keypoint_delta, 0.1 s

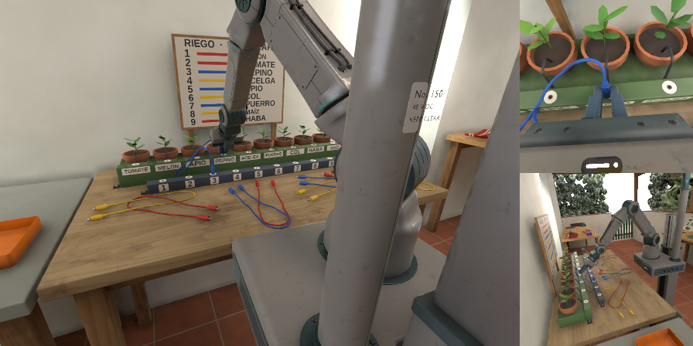R -140 269 932, -26 71 66, 93 -1 37, 13. Base. Camera 367, 0 36 93, 100 -1 0

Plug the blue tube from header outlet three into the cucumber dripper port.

R498504503512500504488500495 B500500500
